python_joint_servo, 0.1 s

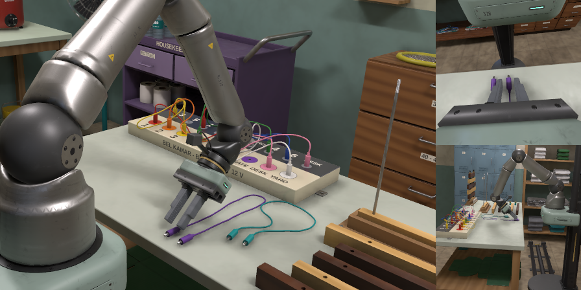R joints -20 50 -21 112 16 70 -13, 340 22 30, -74 -1 -67, 0 100 -1, 25. Torso joints 509. Camera -323 -643 573, 70 60 -37, 67 -74 6
arm.servo_j([-0.349, 0.880, -0.362, 1.956, 0.277, 1.220, -0.228])
arm.gripper.move(0.025)
torso.move(0.509)

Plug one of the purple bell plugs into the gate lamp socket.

arm.servo_j([-0.343, 0.907, -0.352, 1.948, 0.286, 1.200, -0.230])
